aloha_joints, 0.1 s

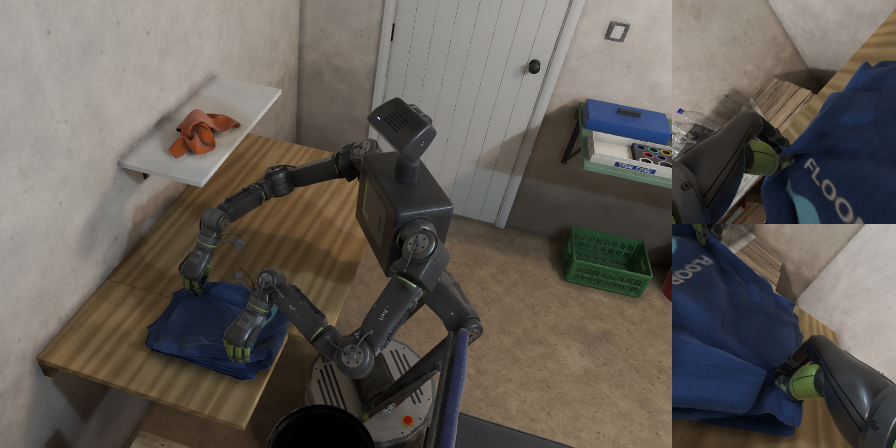R joints 59 26 -60 77 61 -57 -2, 601 -75 60, 3 3 -100, 73 68 5, 0, tips 15 42 124, 22 51 126, 5 51 125, -13 46 122, -28 49 109. L joints 53 32 -62 104 14 -106 88, 536 201 87, 11 10 -99, -77 -62 -15, 0, tips 16 -38 125, 21 -54 127, 4 -51 127, -13 -47 122, -28 -49 109. Torso joints 411. Base. Camera 628 1110 1327, -27 -71 -65, -95 29 7
[0.933, 0.559, -1.084, 1.821, 0.250, -1.856, 1.531, 0.00, 0.016, -0.038, 0.125, 0.021, -0.054, 0.127, 0.004, -0.051, 0.127, -0.013, -0.047, 0.122, -0.028, -0.049, 0.109, 1.026, 0.458, -1.046, 1.341, 1.060, -0.995, -0.034, 0.00, 0.015, 0.042, 0.124, 0.022, 0.051, 0.126, 0.005, 0.051, 0.125, -0.013, 0.046, 0.122, -0.028, 0.049, 0.109, 0.411, 0.000, 0.000, 0.000]

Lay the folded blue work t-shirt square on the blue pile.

[0.933, 0.559, -1.084, 1.821, 0.250, -1.856, 1.531, 0.00, 0.022, -0.086, 0.096, 0.019, -0.026, 0.112, 0.005, -0.034, 0.117, -0.013, -0.047, 0.122, -0.028, -0.048, 0.109, 1.032, 0.448, -1.047, 1.326, 1.076, -0.991, -0.072, 0.00, 0.022, 0.085, 0.096, 0.018, 0.024, 0.111, 0.005, 0.037, 0.118, -0.013, 0.046, 0.122, -0.028, 0.049, 0.109, 0.411, 0.000, 0.000, 0.000]
